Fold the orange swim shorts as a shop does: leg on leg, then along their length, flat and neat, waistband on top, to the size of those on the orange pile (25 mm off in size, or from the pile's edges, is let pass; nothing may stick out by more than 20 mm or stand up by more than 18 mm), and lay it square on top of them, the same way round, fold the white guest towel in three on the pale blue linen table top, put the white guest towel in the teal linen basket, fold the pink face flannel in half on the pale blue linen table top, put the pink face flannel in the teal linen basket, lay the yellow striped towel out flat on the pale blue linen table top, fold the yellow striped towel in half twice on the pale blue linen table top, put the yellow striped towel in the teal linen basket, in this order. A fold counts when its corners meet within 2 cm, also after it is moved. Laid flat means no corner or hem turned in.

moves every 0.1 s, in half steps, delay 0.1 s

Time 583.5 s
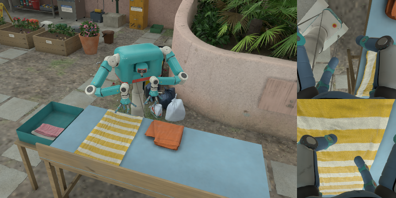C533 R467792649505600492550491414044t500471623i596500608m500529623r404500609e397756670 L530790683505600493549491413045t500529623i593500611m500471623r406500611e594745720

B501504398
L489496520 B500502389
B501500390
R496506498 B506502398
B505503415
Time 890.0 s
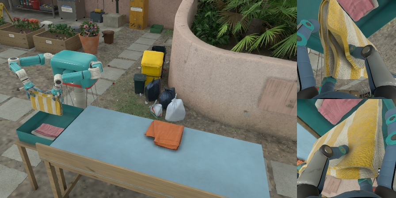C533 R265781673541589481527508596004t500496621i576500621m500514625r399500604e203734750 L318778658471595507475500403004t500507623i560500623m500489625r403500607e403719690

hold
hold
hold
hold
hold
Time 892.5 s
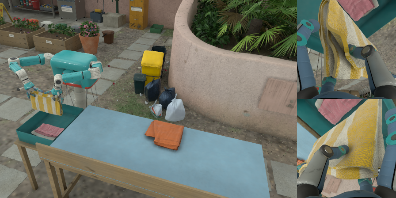C533 R265781673541589481527508596004t500496621i576500621m500514625r399500604e203734750 L318778658471595507475500403004t500507623i560500623m500489625r403500607e403719690

R518502513 L505504524
R520502513502496502500 L507506522502506498500
R522502513 L509508524
R522502513502496502500 L509508524504506498500
R524504513504496502500 L511508522504508498500
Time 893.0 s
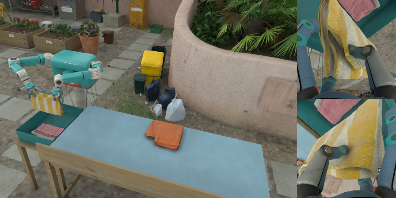C533 R267781673540590481527508596004t500497621i576500621m500514625r399500604e204734749 L320778658471595508474501403004t500506623i560500623m500489625r403500607e404719690

R526504513 L513510522504508498500
R528504515504496502500 L513510524504506496500
R530504515504496502500 L513510524506508496500
R530506513504496502500 L513510524
R530508513504496502500 L515512524506508498500
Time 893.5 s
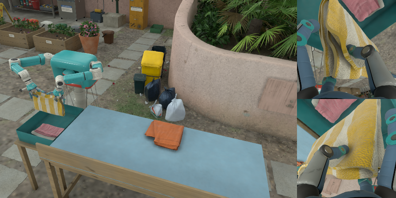C533 R271782673540591484528504596004t500497621i576500621m500514625r399500604e207734746 L323780657472595512473505404004t500506623i560500623m500489625r403500607e406721690

R532508515504496502500 L515512526506508496500
R530508515504496502500 L513514526506508496500
R528508515506494502500 L511514528506510496500
R526510515506494502500 L509516528506510496500
R525510517504496502500 L505516528506510496500
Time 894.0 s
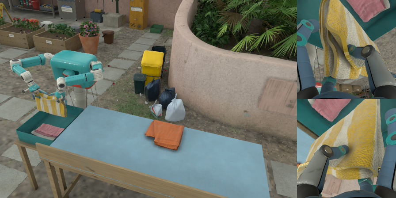C533 R276784672539592488529500596004t500497621i576500621m500514625r399500604e211735742 L327782657474595517472510405004t500506622i560500623m500489626r403500607e407723690

R521510517504496502500 L503516532506510496500
R519510517504494502500 L501516534508510498500
R517512519504494502500 L499516534
R517512519504494502500 L497518534506510496500
R515512520504494502500 L495518534506510496500
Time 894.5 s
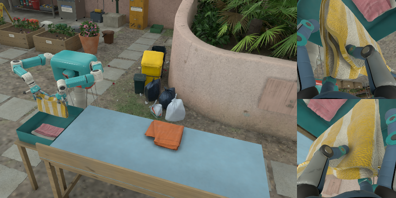C533 R278787672538592492529496596004t500497621i576500621m500514625r399500604e214736740 L329784656475594522471514405004t500506622i560500623m500489626r403500607e407725689

R515514520504492502500 L495520534506510496500
R517514519 L497520536
R517514521502492502500 L497520538506510496500e440530488
R517514521502494502500 L495520538
R517514519502494502500 L493518538506510498500
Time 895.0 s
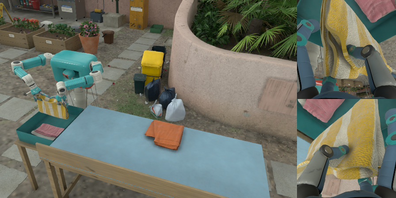C533 R278791672537593495529493595004t500497621i576500621m500514625r399500604e215738739 L329788657477594526471519406004t500506622i560500623m500489626r403500607e405727688

R517516519504492502500 L497522538
R517516521 L497522540506512498500
R519518523502492502500 L495524542506512496500
R519518523502492502500e539524475 L495524542508512496500
R519518523504492502500 L495526542
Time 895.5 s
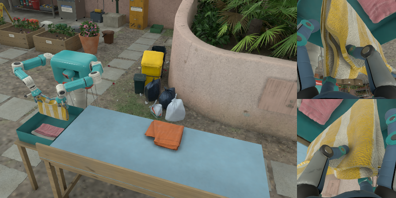C533 R278795672536593498529491595004t500497621i576500621m500514625r399500604e216740738 L329792657478593529471522407004t500506622i560500623m500489626r403500607e404730688

R519518521 L495526544506512498500
R519522523504492502500 L495526546506512496500
R517520523 L493524544508514496500
R519520525504490502500 L493526546508514498500
R521520525 L494526548506514498500
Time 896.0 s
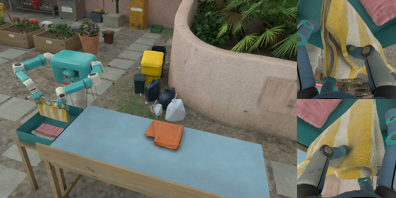C533 R278800672534594501529489595004t500497621i576500621m500514625r399500604e218742736 L329798656479592533472527408004t500506622i560500623m500489626r403500607e401733687

R523520525504490500500 L494526548506514498500
R521522525 L492528550508514498500
R521522525502490502500 L492528552508514498500
R521520527502490502500 L492526552508516498500
R523520527504490502500 L492526554
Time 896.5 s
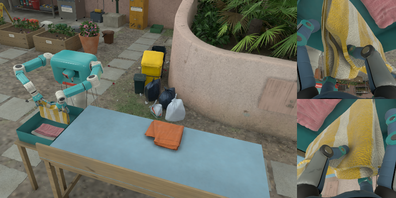C533 R279807672534594504529486595004t500497621i576500621m500514625r399500604e220745735 L328804657480591537473531409004t500506622i560500623m500489626r403500607e400738686

R523520527 L490526556506516498500
R523518527502490500500 L490524556508516498500
R523516527502490500500 L490522556
R525514527 L490518558506518498500
R525512529502488500500 L490518560
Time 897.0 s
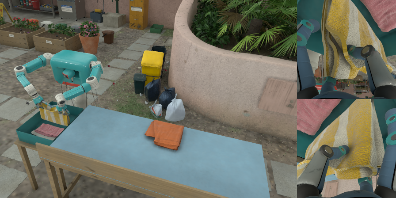C533 R278812672533594506529484594004t500497621i576500621m500514625r399500604e221749734 L328810657480590539473534410004t500506622i560500623m500489626r403500607e398742686

R525512529 L488516560506518500500
R525510529 L488514558508518500500
R525508529502490500500 L490512560
R525504529 L488510562
R527500531 L488506562
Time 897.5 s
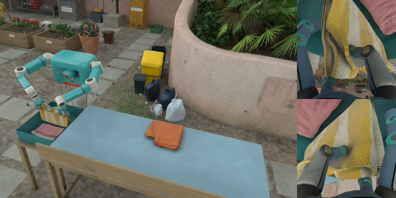C533 R278816672532594507529483594004t500497621i576500621m500514625r399500604e222751734 L328813657481589541473536411004t500506622i560500623m500489626r403500607e396745686

hold
hold
hold
hold
hold
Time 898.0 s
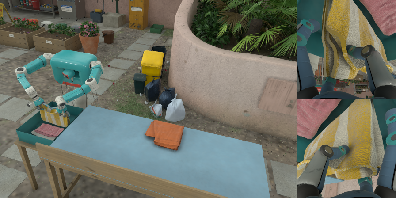C533 R279817672532594508529483594004t500497621i576500621m500514625r399500604e222751734 L328814657481589541473536411004t500506622i560500623m500489626r403500607e396745686

R525494529 L488500562
L488500562506520500500
hold
R527496529
hold
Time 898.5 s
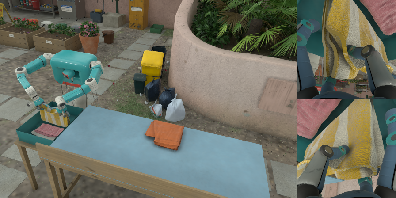C533 R278816672532594508529483594004t500497621i576500621m500514625r399500604e222751734 L328814657482589542473536411004t500506622i560500623m500489626r403500607e395745686

hold
Ri495500502
Ri496500501
hold
Ri497500500
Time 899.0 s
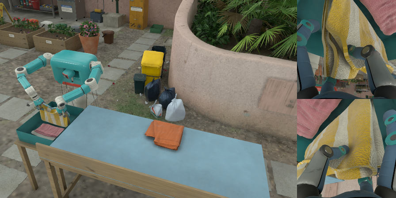C533 R279816672532594508529483594004t500497621i573500622m500514625r399500604e223751734 L328814657482589542473536411004t500506622i560500623m500489626r403500607e395745686

Ri497500500
Ri496500500
Ri495500500
Ri495500500
Ri496500500
